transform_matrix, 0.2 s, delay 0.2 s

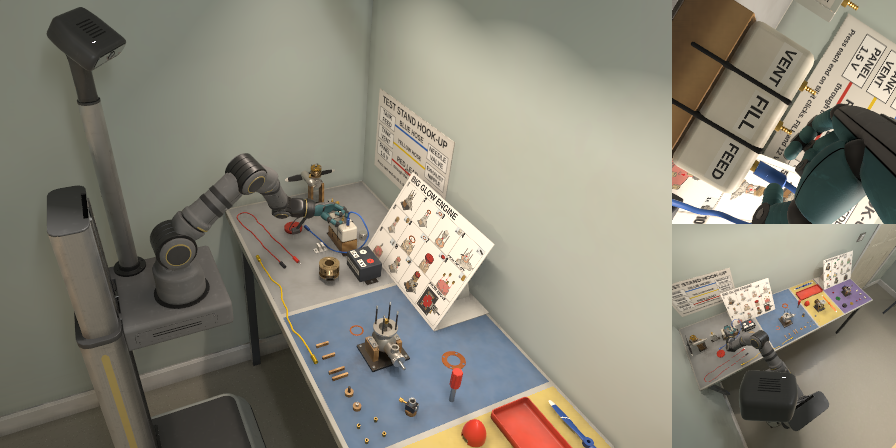R 615 119 116, 61 -73 -29, 78 62 7, 15, tips 14 20 90, 14 59 91, 6 37 62. Base. Camera -25 -1198 1108, 34 75 -57, 92 -40 2
matrix: -0.130 0.779 0.613 0.615 0.269 0.623 -0.734 0.119 -0.954 0.070 -0.291 0.116; gripper: 0.015; thumb: 0.014 0.020 0.090; index: 0.014 0.059 0.091; middle: 0.006 0.037 0.062
base: 0.000 0.000 0.000

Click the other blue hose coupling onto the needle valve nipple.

matrix: -0.240 0.808 0.539 0.583 0.424 0.587 -0.690 0.157 -0.873 0.062 -0.483 0.125; gripper: 0.016; middle: 0.006 0.037 0.061
